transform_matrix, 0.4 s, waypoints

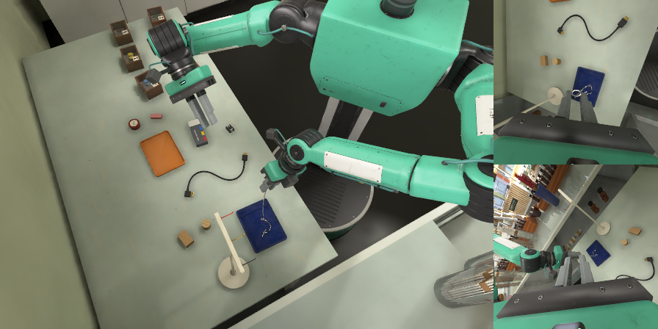R 454 -323 428, 43 66 -62, 34 -75 -57, 16. L 467 -148 223, 25 -32 -91, -73 56 -40, 18. Camera 853 -46 1104, -43 -19 -88, -41 91 1
right matrix: 0.839 0.338 0.426 0.454 -0.033 -0.749 0.661 -0.323 0.543 -0.569 -0.618 0.428; gripper: 0.016
left matrix: -0.640 -0.726 0.250 0.467 -0.762 0.561 -0.323 -0.148 0.094 -0.398 -0.913 0.223; gripper: 0.018

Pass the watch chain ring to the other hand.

right matrix: 0.945 0.293 0.147 0.424 0.111 -0.708 0.698 -0.214 0.309 -0.643 -0.701 0.405
left matrix: -0.634 -0.666 0.394 0.468 -0.764 0.461 -0.451 -0.139 0.119 -0.586 -0.801 0.325; gripper: 0.016
